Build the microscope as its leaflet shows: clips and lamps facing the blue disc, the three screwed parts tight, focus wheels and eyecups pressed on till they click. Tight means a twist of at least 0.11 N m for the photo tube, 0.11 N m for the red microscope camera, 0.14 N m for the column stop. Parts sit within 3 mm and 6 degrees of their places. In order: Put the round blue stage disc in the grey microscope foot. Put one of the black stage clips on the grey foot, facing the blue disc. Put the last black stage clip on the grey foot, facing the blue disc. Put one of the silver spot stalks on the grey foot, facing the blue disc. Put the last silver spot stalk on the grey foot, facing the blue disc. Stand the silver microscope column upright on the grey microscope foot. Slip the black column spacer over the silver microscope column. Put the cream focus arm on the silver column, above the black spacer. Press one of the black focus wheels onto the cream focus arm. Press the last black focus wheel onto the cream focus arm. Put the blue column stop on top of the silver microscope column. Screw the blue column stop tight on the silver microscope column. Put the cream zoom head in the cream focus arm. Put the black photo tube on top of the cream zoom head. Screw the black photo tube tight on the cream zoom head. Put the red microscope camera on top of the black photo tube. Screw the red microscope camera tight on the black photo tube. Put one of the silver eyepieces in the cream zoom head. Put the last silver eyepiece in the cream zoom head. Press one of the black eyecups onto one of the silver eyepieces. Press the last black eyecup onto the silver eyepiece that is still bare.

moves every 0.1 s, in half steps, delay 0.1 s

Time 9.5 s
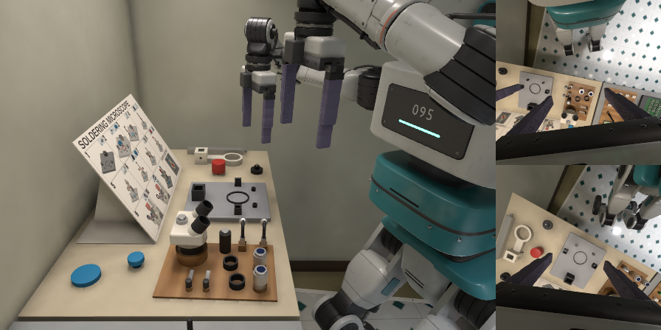C525 R505583475500600500536500407128e535548535 L525556405500600500536500407128e559516343

hold
B501500497
B503500488
B506500475
L499500502 B510500463
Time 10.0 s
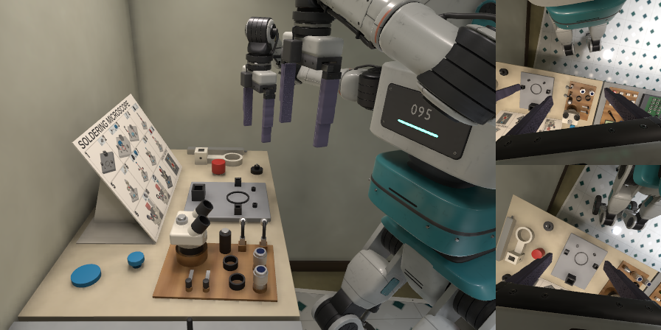C525 R506582478500600500533500406128e539548538 L524556408500600500533500406128e555516345

R501500503 B512499453
B514499444
B516499436
L499500502 B518499431
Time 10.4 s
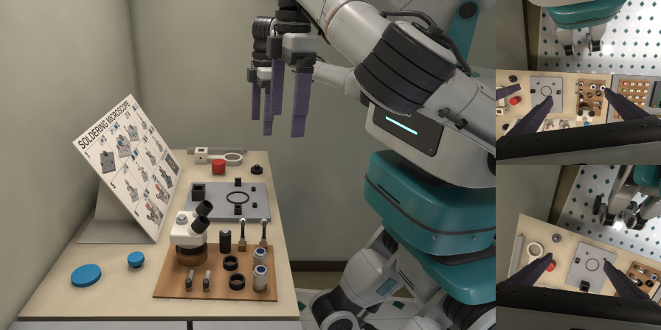C525 R511582495500600500516500401128e554548548 L516556422500600500516500401128e537516355

B519499427
B519499425
R501500503 B519499426
B519499428
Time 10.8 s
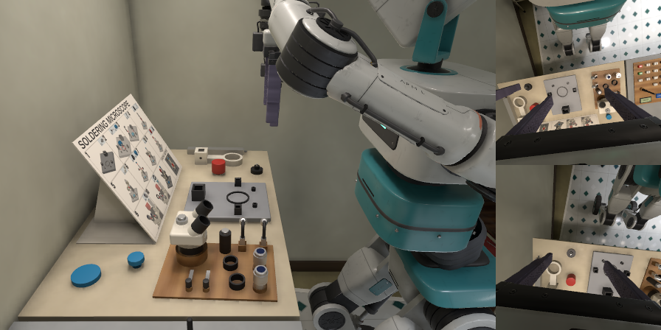C525 R522582515500600500493500400128e576548556 L511556443500600500493500400128e515516373

R500500500 B517499433
B515499439
R501500498 B514499447
B511499457
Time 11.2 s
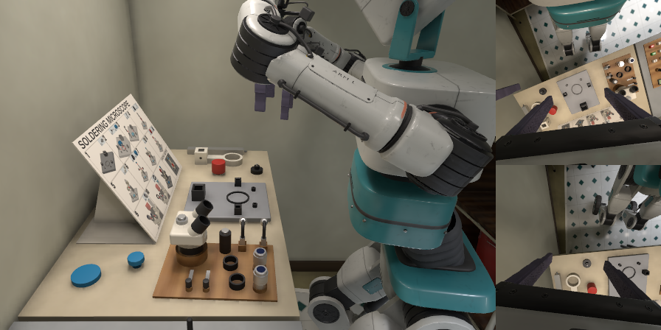C525 R535582529500600500474500403128e596548560 L510556461500600500474500403128e501516392

R498500499 B508500468
L501500498 B505500479
hold
R498500499 L499500497
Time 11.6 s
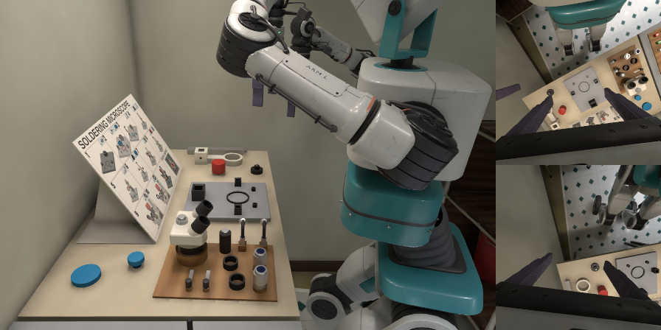C525 R540583534500600500468500405128e603548560 L510556467500600500468500405128e497516399

hold
hold
hold
L488514474500498500460e489494466
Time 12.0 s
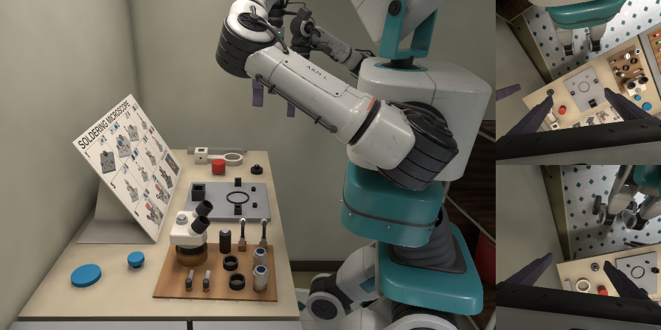C525 R540583534500600500468500405128e602548560 L510556467500600500468500405128e497516398

L473530445500496500460e479486426
L457542418500492500460e479478398
L446552402500486500500e477494383
L439556399499478497460e476520387
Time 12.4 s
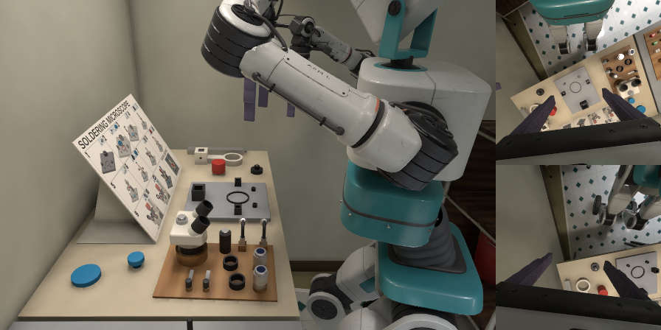C525 R540582534500600500468500405128e602548560 L501565450499600501474500403096e492513377

L433556402499472497480
L427554406498468499500
L423554409497468501500
L417554413497468501500
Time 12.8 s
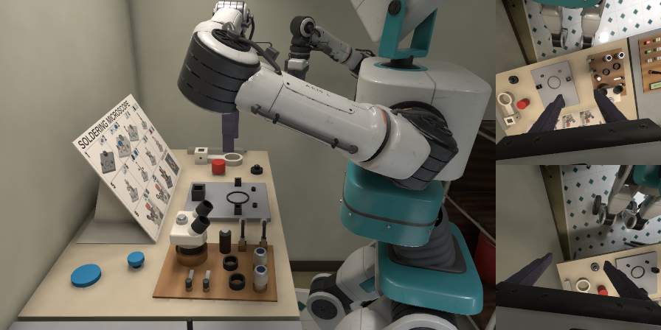C525 R540582534500600500468500405128e602548560 L485577429500600500497500400076e488522355

L414554415500468500500
L409554420500470500500e509532438
L408554424497470501500e510524454
L404554431497468501500
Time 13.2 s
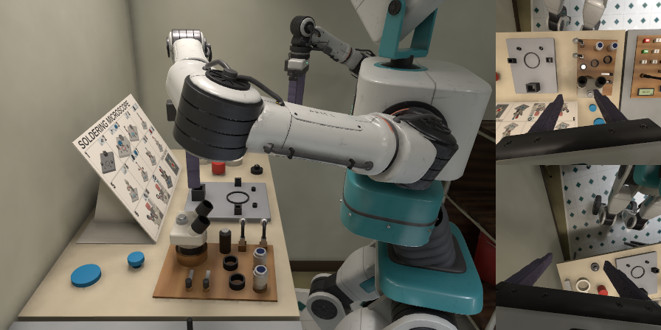C525 R540583534500600500468500405128e602548560 L465590411501600500522500402076e490530341

L400556436499468502500
L396556440499468502500
L394556444499468502500
L396558454499472502500
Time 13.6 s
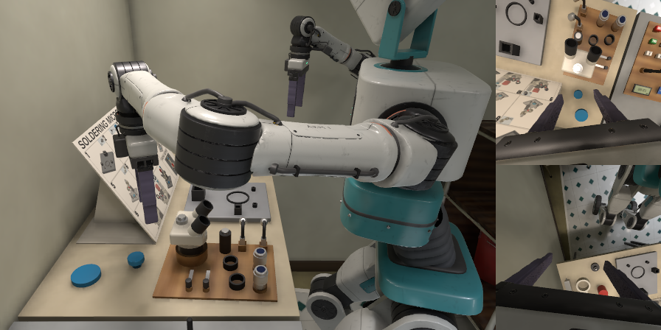C525 R540582534500600500468500405128e602548560 L442602397501600500545500411076e489537339

L399560462498476504500
L408560470500480504500
L422556477501486503500
L441552485
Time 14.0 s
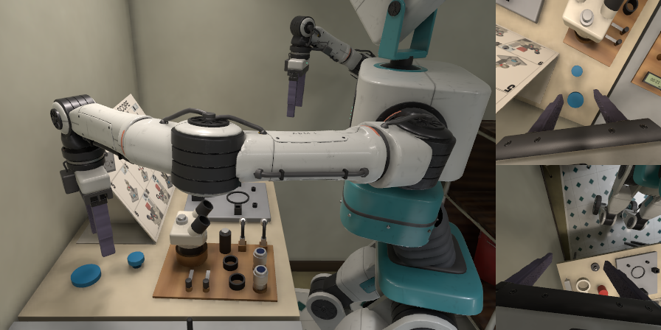C525 R540582534500600500468500405128e602548560 L423616389502600500559499419076e485544349

L454546494498498504500
L473540501
L489532504
L496516503
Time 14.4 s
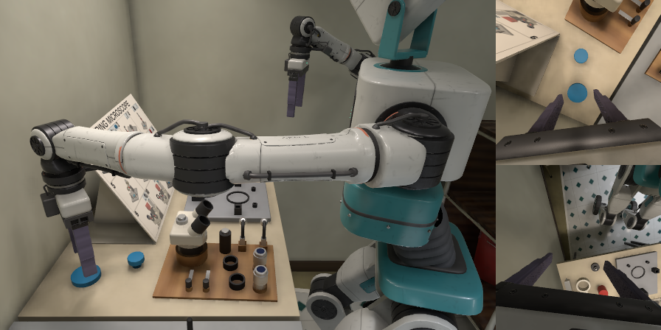C525 R540582534500600500468500405128e602548560 L416625388501600500560499420076e484550356

hold
hold
L499500502
hold
hold
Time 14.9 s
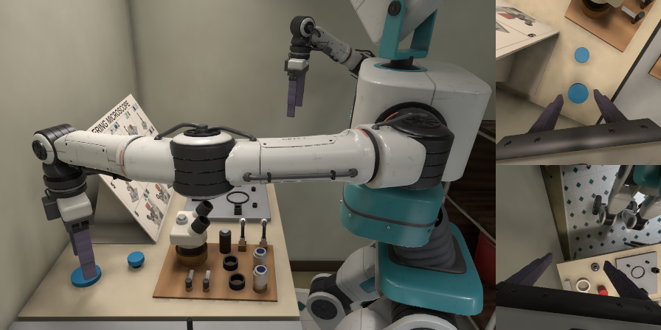C525 R540582534500600500468500405128e602548560 L416626388500600500559500420076e484550356

hold
L500518500
L497534501
L496536500502500501500
L496526500
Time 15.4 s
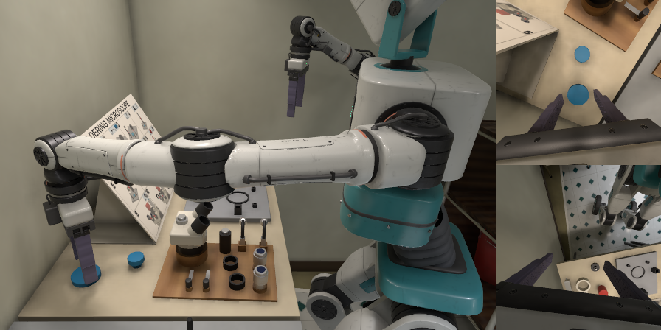C525 R540582534500600500468500405128e602548560 L416630388500600500559500420076e484553358

L499514497
hold
hold
L500500500500500500460
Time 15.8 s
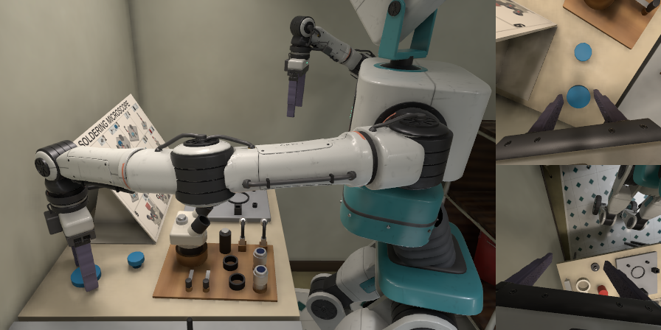C525 R540582534500600500468500405128e602548560 L416633388500600500559501420076e484554358

L500498500500500500460
L500500500500500500460
L500500500
L500500500500500500460
L500500500500500500490
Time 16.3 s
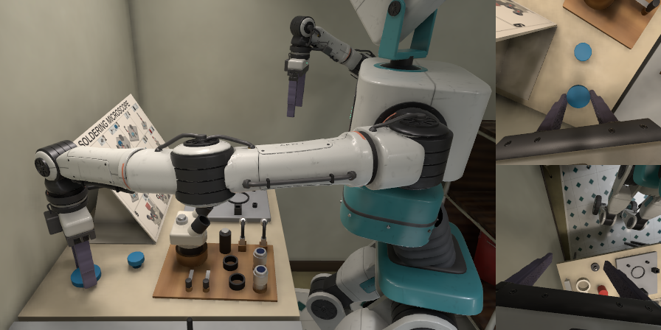C525 R540582534500600500468500405128e602548560 L416633388500600500559501420056e484554357

L500500500500500500490
L500500500500500500490
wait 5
L504468500
L511434501500502500500
L529404500501506498500
L549390503501508498500
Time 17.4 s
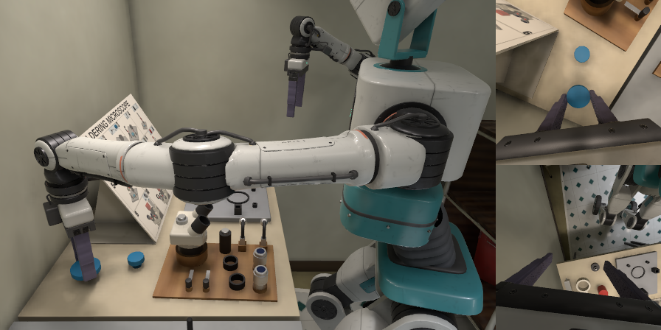C525 R540582534500600500468500405128e602548560 L418623388499600500558501419056e485547351

L565390513499514497500
L577398525499522497500
L588410539499526497500
L595424551499526497500
